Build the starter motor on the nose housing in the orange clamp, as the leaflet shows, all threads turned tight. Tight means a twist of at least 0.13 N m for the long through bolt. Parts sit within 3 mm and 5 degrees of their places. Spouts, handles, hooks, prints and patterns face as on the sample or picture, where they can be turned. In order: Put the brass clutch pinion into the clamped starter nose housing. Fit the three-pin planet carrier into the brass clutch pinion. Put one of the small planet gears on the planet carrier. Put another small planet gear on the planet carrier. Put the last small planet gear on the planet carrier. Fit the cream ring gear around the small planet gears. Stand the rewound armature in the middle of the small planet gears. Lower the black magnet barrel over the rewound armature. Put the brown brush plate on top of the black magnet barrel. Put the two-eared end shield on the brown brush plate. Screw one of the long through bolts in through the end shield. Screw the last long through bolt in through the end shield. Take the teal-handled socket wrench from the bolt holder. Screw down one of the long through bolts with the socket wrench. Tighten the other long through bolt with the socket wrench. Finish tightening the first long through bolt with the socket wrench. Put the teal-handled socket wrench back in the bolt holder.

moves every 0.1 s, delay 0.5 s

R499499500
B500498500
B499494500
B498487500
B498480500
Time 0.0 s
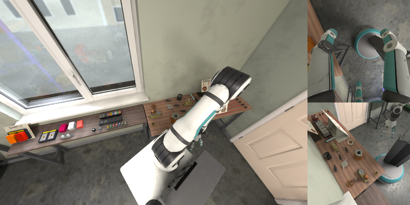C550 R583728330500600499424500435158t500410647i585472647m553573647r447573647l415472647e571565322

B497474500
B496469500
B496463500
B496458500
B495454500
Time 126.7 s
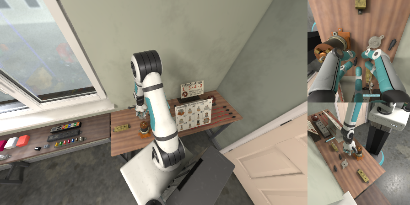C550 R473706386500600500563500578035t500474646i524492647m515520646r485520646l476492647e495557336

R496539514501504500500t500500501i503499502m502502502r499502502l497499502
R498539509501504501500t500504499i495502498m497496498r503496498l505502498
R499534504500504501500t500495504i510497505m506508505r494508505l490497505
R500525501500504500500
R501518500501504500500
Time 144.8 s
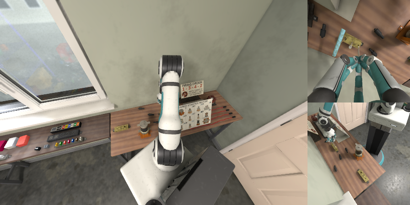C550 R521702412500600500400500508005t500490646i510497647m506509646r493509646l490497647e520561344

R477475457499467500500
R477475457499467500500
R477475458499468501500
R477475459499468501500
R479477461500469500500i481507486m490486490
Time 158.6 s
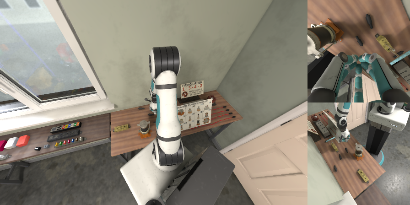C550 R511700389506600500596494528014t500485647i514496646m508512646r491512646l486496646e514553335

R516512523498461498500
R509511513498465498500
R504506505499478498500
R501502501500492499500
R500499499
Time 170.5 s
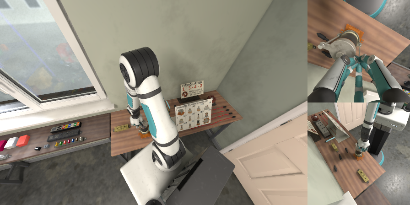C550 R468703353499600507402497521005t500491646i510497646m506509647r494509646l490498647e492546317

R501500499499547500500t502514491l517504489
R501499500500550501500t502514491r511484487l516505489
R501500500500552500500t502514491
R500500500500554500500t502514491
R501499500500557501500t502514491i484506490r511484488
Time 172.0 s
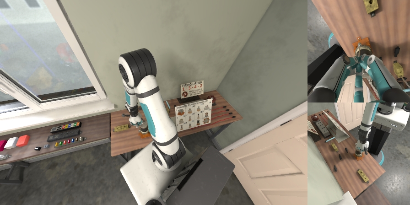C550 R468703353504600495596498527005t500491646i510497647m507509647r494509646l491497647e491548320

Rt502514491
R501499500500500500500t502514491
Rt502513491i485506490m488485488r510484488l515505490
Rt501507496i493503496m494493495r505492495l508502496
Rt500499500i500499500m500499500r501500500l500499500
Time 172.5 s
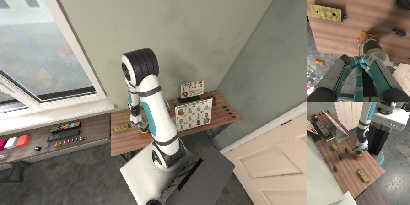C550 R468703353499600494585498447005t500491646i510497647m507509647r494509646l491497647e492548321

Ri501500500m501500500r500501500
Rm501500500l499500500
Rt500500499i500500499m500501499r500500499
Rt500499499i501500499m501501499r499501499l499500499
R501498499t500495500i504498500m503504499r497504499l495498499
R501495499t500494500i505498499m503505499r495505499l494498499
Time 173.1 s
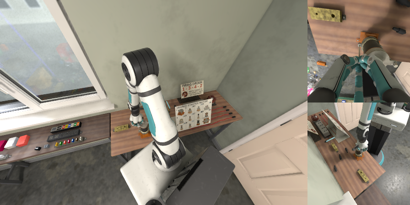C550 R468703353499600494585498447009t500489647i512497647m508510648r493511647l489497648e492548321

R502492499i505498500m503504500r496504500l495498500
R502489499i503499500r498502500
R502491499r500500501
R501495500
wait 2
R502499500500497500500t500499501l499499500
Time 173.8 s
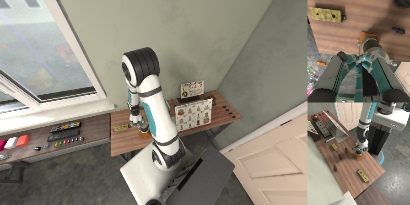C550 R468701353499600494585498447021t500483646i517495646m511515646r489515646l483495646e494546319

R505495503500484501500t500495501i504498500m502503500r498503500l496498500
R510490507501469503500t500492500i508497500m504506500r496506500l493497500
R517491513501461504500t500489500i510497500m506508500r494508500l490497500
R524494519501458503500t500489500i511496500m507509500r493510500l489496500
R529499525502458503500t500492500m505507500
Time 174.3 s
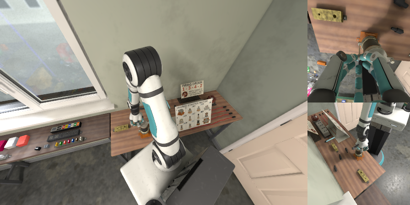C550 R468699353499600494585498447021t500482646i517495646m511515646r489515647l483495647e494546318

R531502527502459503500
R532503528502460503500
R533504528502460502500l499500500
R533505527502460502500i501500500
R532505527502459502500
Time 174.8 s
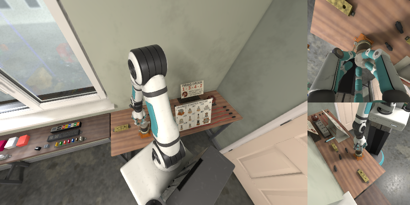C550 R475696360498600494600503506043t500470647i528491646m517524646r483524647l472491646e500545320

R532505527502458502500
R532505527503458502500
R532505528503457503500
R533505528503456503500
R533506528503456502500
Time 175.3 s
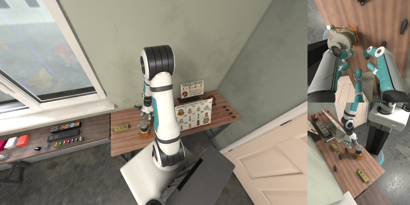C550 R492698375496600495569507572050t500467647i531490646m519527646r481527647l469490647e508549329

R533506528504456502500
R533505528504456502500
R534505529504456502500
R535506530504455502500
R536507530504454502500
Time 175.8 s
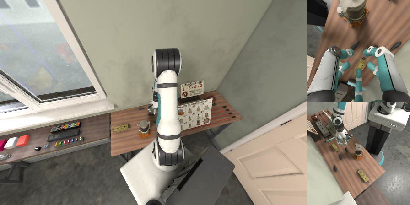C550 R509701391494600495497504600050t500467647i532490646m519527646r481527647l469490647e517555338

R535507530504455502500
R532508528504455502500
R529509524505455501500
R522510518505456501500
R514510511505459501500
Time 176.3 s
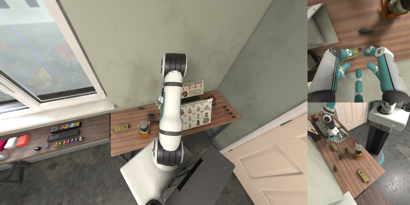C550 R527705407493600496425497566050t500467647i532490646m519527646r481527647l469490647e526564346

R507506505503472501500
R502502501502488501500
R500499499
hold
hold
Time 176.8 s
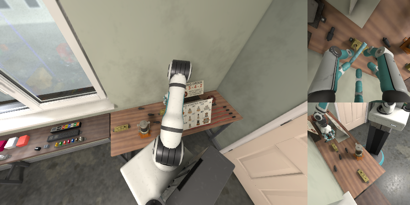C550 R541710420491600497401491490050t500467647i532490646m519527646r481527647l469490647e533575353

hold
R499499498
R498498497
hold
hold
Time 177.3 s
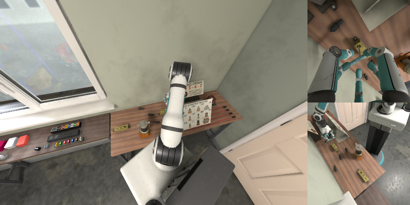C550 R543712421491600498404490473050t500467647i532490646m519527646r481527647l469490647e534575354

hold
hold
hold
R500499498
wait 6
R501510499
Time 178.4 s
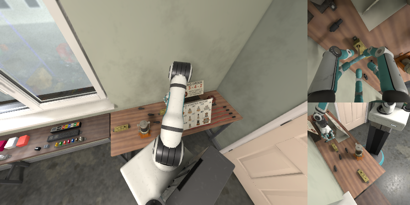C550 R542712421491600498404490473050t500467647i532490646m519527646r481527647l469490647e534575353

R501522499
R500531498500500499500
R497532498
R495528497
R496520497
R498510498
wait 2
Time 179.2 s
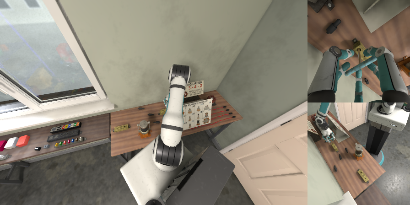C550 R542724421492600497404491473050t500467647i532490646m519527646r481527647l469490647e534583358

hold
Rt500503500i497501500m498498500r502497500l503501500
Rt500505500i496502500m497496500r503496500l504502500
Rr503496500l504502500
Rt500505500i496501500m498496500r503496500l505502500
Rt500505500i496501500m497496500r503496500l505501500
Rt500505500i496501500r503496500l505501500
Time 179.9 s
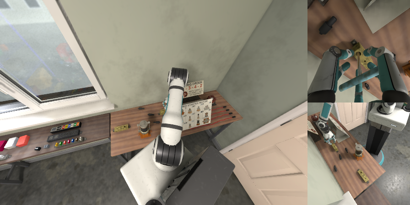C550 R541729420492600498404491473050t500467646i531490646m519526646r481527647l469490646e534587360

Rt500505500i496501500m497496500r503495500l505501500
Rt500505500i496501500m497496500r503495500l505502500
Rt500505500i496501500m497496500r503495500l505502500
Rt500505500i496502500m497496500r504495500l505502500
Rt500505500i496502500m497496500r504495500l505502500
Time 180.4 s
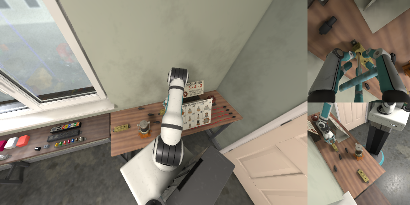C550 R541729420492600498404491473035t500475647i525492646m515521646r485521647l476492647e534587360

Rt500505500i495502500m497496500r504495500l505502500
Rt500505500i495501500m497496500r504495499l505502500
Rt500505500i495501500m497496500r504495499l506502500
Rt500505500i495501500m497496500r504495500l506502500
Rt500505500i495502500m497495500r503496500l506502500
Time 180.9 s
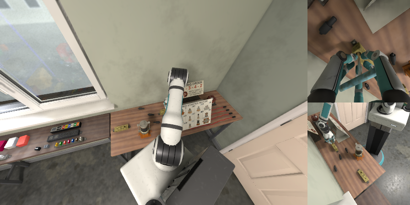C550 R541729420492600498404491473020t500483647i520494647m511516647r490514647l483494647e534587360

Rt500505500i495502500m496495500r504494502l507502500
Rt500500499i494502499m496495499r500499498l509503500
Rt500500499i494502500m499499499l508502500
Ri492502500m499499498r500499496
Rt500507497i493502496m494492495r507491496l510503494
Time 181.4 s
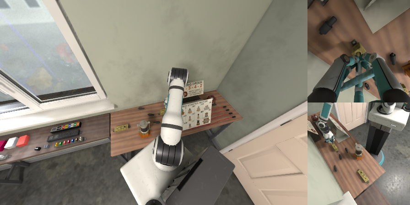C550 R541729420492600498404491473007t500489647i514495647m508511648r494509648l488497648e534587359

Rt500515492i482506486m487482487r514480488l522507484
Rt500521487i473509476m481474478r520472478l532510473
Rt500519488i474509479m482476479r517475479l530510476
Rt500519487l529510477
Rt500519487i473509479r517475478
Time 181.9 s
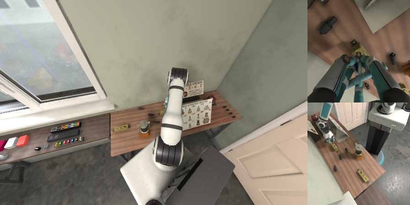C550 R541729420492600498404491473007t500490647i510497649m507510648r494509648l491497651e534587360

Rt500520487m482476478r518474477
Rm482475477l529511476
Rt500520486i472509478m481475477r518473476l530511476
R500493498t500521486m481474476r519472475l530511475
R500483498t500521485i471509477m481474475r519472474
R500472499l531511475
R500464499
R499465498500498500500
R499471498500494500500
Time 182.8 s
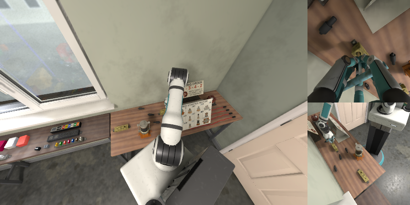C550 R541729420491600498404491473002t500491646i510496647m506508647r496507648l493498649e534586359

R495477494499491500500i472510478m481473475r519471473l530511476
R490479488500490499500
R483479479500488499500
R476477470500487500500
R472476465500487500500
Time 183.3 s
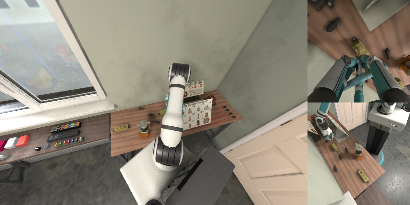C550 R541714420492600498405491471002t500492646i510496647m506508647r496507648l493498649e533575354

R470475462500486500500
R468475461500486500500t501522485i472509479r520471472l529510477
R468476460499486500500
R468476460499486500500
R468476460499485500500
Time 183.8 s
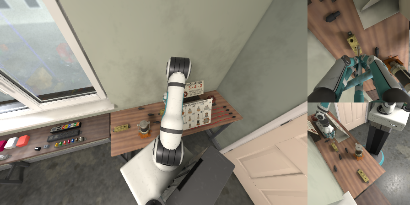C550 R532703410493600496413492451002t500492646i510497647m507508647r496507648l493497649e527562344

R468476460499485500500
R469476460499486500500t501522484i473509479m480473474r520470471
R469476461499486500500
R469477462499486501500
R472481465499487501500t501522485i473509480
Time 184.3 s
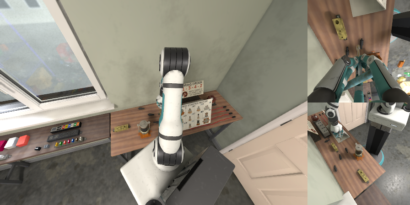C550 R516691390495600495429493430002t500492646i510496647m507508647r496507648l493497649e518547327

R476486470499488501500t501522485l528510478
R482492477499488501500t501522484r520470470
R488498484499489501500t501522484i474509480r520469470
R493502491499492500500t501522484m481473474
Rt501522484
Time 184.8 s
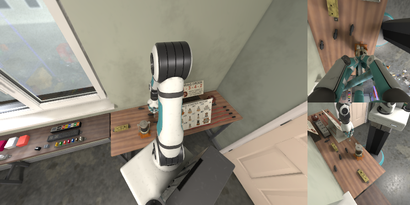C550 R499679369497600493449492414002t500492646i510496647m507508647r496507648l493497649e513538307

Rt501522484
R501499500500500501500t502522484r520469469
Rt502522485i474508481l528510479
Rt502522484
Rt502523484
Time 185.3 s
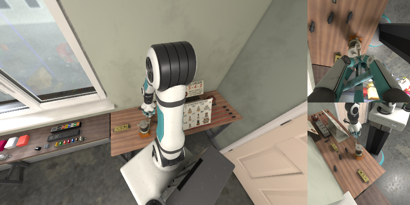C550 R492677360499600491466491406002t500491646i510496647m507508647r496507648l493497649e512536303

Rt502523484i475509481
Rt502523484m481473473
Rt502523484l527510479
Rt502523484
Rt502523484i475508482r520468468
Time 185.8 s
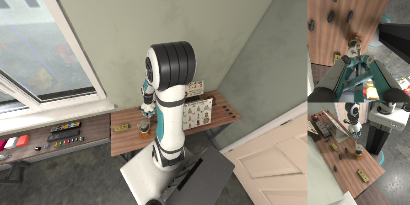C550 R491677360498600491466491406002t500491646i510496647m507507647r496507648l493497649e512536303

Rt502523484
Rt502523484r521469468
Rt502523483
R502499500t502523484l527511480
R502500501t502523484l527510480
Rt502523483i476509482
R501499500t502523484i476509483
Rt502523483r520468467
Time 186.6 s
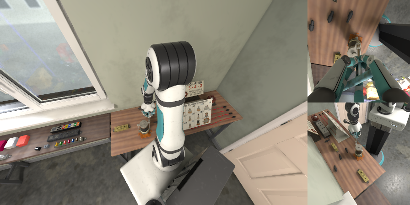C550 R492677360498600491466491406002t500491647i510496647m507507647r496506648l493497649e512536303

Rt502523483m481472473r521468467l526510480
Rt502523483
Rt502524483i476508483
Rt502524483
Rt502524483l526510481
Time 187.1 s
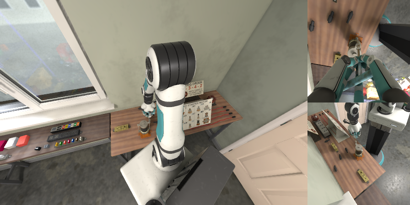C550 R492677360498600491466491406002t500491646i510496647m507507647r496506648l493497649e512536303

Rt503524483r521468466
Rt503524483
Rt503524483l526510481
R501500500t503524483
R501501500500501501500t503524483
R501501500499502502500t503524483i477508484r521467466
R501501500499502503500t503524483
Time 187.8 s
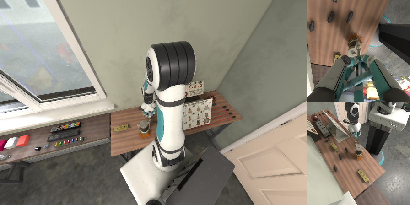C550 R492677360498600491466491406001t500491646i510496647m507507647r496506648l493497649e512536303

R501501500500502503500t503524483
R501501499500502502500t503524483l525509482
Rt503524483
Rt503524482r521467465
Rt503524482
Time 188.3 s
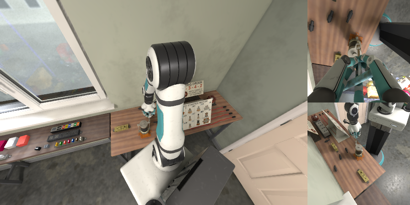C550 R492678360495599490464489407001t500491647i510496647m507507647r496506648l493497649e512537304

Rt503524482
Rt503524483m480473473
R501500500t503524483r521467466
R501501500t503524483
R501503500t503524482
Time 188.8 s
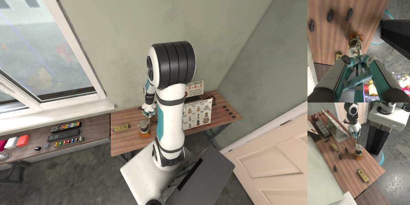C550 R492678360493599491463489408001t500491646i510496647m507507647r496506648l493497649e512537304

R501504499t503525482
R501505499499500501500t503525482
R501504499t503525482
R501501500500500500500t503525482l524509483
Rt503525482
Rt503525482
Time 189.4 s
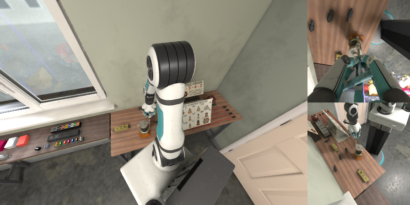C550 R492679360493599491463489408002t500491646i510496647m506507647r497506648l493496649e512537305

Rt503525482
R501499500500511500500t503525482m481472473
R501499499500533500500t503525482
R502500499500549500500t503524483m481473473r520467467l531513475
R502499499500554500500t503524482
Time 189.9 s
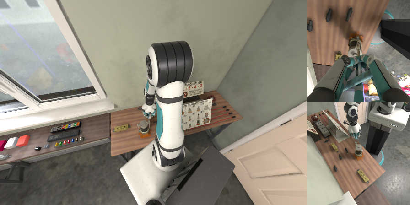C550 R492681360493599490463488408002t500491646i510496647m506507647r496506648l493496649e512538307

R502499499500553500500t503524483i477509484l531512475
R501499499500550500500t503524483
R501499499500548500500t504524483
R501499498500545500500t504524483l531511475
R501499499500543500500t504524482i476509483m480473473
